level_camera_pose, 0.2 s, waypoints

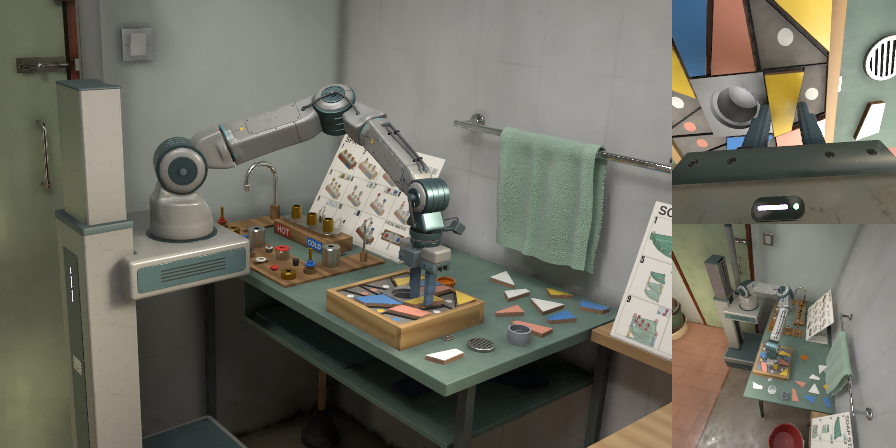R 204 647 1590, 0 100 -1, 61 0 -80, 31. Base. Camera 717, 1 29 96, 100 -3 0
R551662648500600499561500420031 B500500500

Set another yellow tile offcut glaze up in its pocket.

R551662647500600499562499421028 B500500499
